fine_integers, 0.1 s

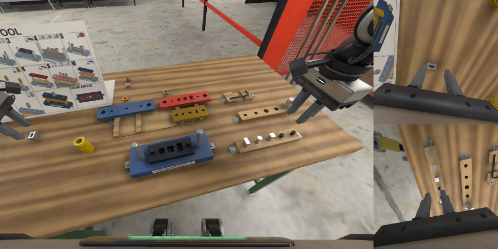R 360 -291 1012, 0 0 -100, 97 24 0, 24. L 378 537 918, -1 -1 -100, -96 -29 1, 44. Base. Head 0 52. Camera 115 0 1282, 62 0 -79, 0 -100 0
36042,-29102,101175,-19311,-24780,-22,2438,37755,53661,91803,25130,-18688,9,4374,0,0,0,11,9076

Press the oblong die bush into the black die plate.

36035,-29109,101169,-19302,-24758,-13,2438,38415,54551,90991,25185,-18747,-14,4374,-23,5,-3,12,9073
